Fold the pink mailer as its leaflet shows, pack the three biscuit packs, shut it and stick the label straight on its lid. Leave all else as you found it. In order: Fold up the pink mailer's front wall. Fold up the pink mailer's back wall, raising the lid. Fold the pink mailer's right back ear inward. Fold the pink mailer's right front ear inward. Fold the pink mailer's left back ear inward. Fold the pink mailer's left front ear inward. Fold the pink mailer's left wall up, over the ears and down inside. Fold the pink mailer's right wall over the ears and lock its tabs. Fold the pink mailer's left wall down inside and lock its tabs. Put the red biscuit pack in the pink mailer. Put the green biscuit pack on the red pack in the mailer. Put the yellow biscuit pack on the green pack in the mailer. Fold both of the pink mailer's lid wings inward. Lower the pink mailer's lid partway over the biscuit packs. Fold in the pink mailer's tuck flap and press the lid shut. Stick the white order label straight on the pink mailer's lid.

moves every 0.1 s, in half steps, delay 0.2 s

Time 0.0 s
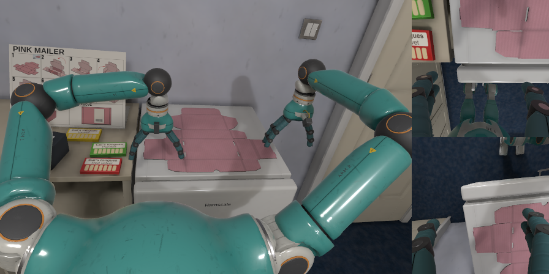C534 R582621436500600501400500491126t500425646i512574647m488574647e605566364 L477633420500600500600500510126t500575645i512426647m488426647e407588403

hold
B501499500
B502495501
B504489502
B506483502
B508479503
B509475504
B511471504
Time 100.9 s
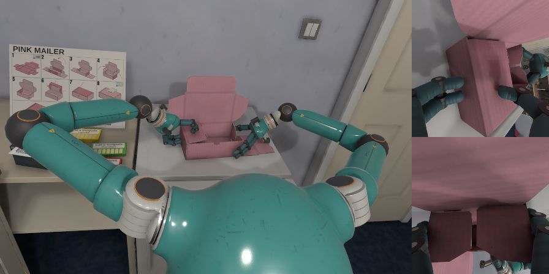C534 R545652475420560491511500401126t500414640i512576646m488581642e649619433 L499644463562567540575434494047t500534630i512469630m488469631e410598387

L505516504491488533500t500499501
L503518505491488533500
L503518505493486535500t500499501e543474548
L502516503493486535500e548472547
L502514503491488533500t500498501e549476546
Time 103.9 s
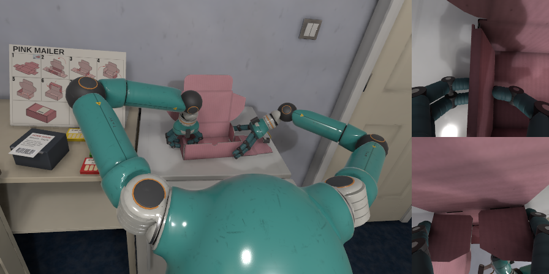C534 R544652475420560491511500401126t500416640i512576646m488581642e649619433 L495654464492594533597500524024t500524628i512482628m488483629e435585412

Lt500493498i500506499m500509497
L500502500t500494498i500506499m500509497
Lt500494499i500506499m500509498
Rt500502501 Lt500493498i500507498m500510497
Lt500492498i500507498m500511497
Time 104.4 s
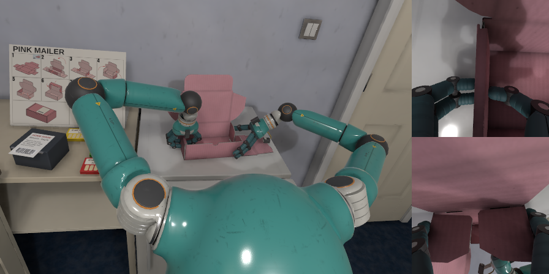C534 R545652475420560491511500401126t500415640i512576646m488582642e649619433 L495654464492594533597500524013t500518627i512488628m488488629e435585412

Lt500491497i500508497m500512496
Lt500491497i500508497m500512496
Lt500492497i500508497m500512495
Lt500491496i500509496m500513494
Li500510495
Lt500490495
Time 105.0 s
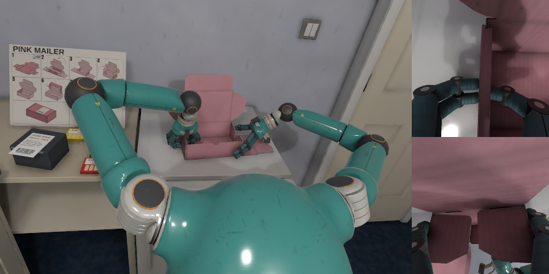C534 R545652475420560492510500401126t500414639i512576646m488582642e649619433 L494654464492594533597500524004t500514628i512492628m488493630e434585412

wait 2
Lt500494497i500506496m500508496
Lt500499499i500501499m500502499
Lt500501500i500499500m500499500
Lt500503500i500498500m500498500
Lt500504500i500497500m500497500
Lt500507501i500493500m500492500
Lt500507501i500488501m500487500
Lt500505502i500488501m500487500
Lt500503502i500492502m500493501
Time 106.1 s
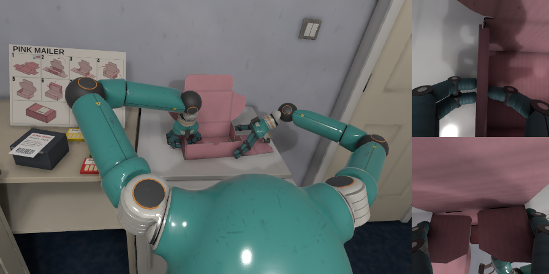C534 R545652475420560492511500401126t500414639i512576646m488582642e649619433 L495654464492594534597500524014t500519629i512487629m488488630e435585412

Li500498501m500499500
Li500501501m500502500
Lt500499499i500502500m500502500
L500488500
L502460499
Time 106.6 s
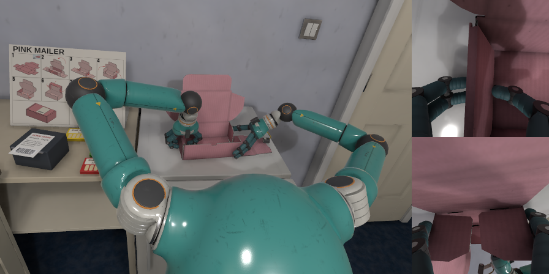C534 R544652475420560491511500401126t500416640i512576646m488582642e649619433 L495655464492594533597500524030t500525631i512477631m488478630e435585412

L503434498t500498499
L508426494497500500500t500496498i500503499m500503499e508464487
R500502500 L518442495489500498500t500495498i500504499
Rt500501501i500505497 L540470501471498494500m500504498
L548494505463498492500m500503499
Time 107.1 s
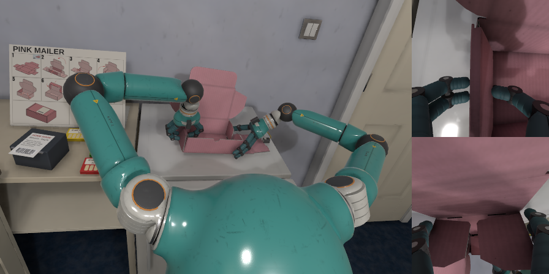C534 R544652475420560491511500401126t500417641i512576646m488581642e649619433 L496643463492594533597500524028t500524630i512478631m488478631e435580410

Rt500502501 L532502504477500494500t500499500m500503499
Rt500504502 L517500500i500505498
Rt500506503m500497502 Lt500501501
Rt500507504
Rt500508504m500496503 Lt500499500i500508497m500508496
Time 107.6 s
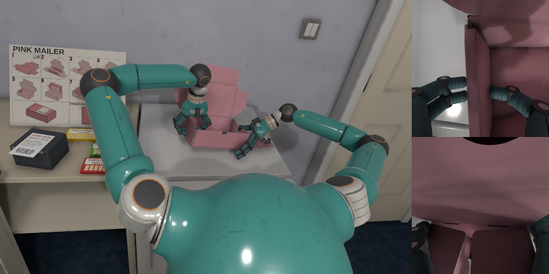C534 R546653476420560491511500401126t500414639i512581643m488583641e649619432 L502639463496599513597501525028t500520629i512475632m488475632e443580415

Rt500508504m500495503 Li500510497m500509496
Rt500509504 Lt500498499i500511496m500510495
Rt500509504m500494503 Lt500498499
Rt500510504m500494503 Li500510497
Rt500510505m500494503 Lm500510496
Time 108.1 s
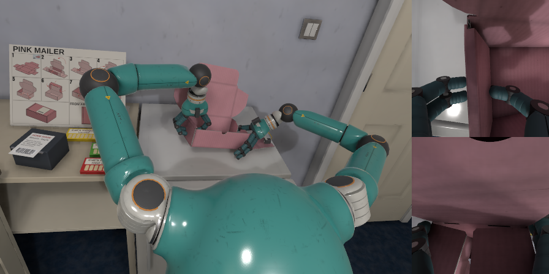C534 R546653476420560491510500401126t500415640i512581643m488583642e649619432 L502639463496599513597501525029t500521629i512475631m488475632e443580415

Li500510497
Rt500510505
Rm500495503 L508502501t500498499i500511496m500511495
Rt500510505 L501510502504500499500t500493497i500514494m500514493
L494518499510502500500t500490496i500517493m500516492
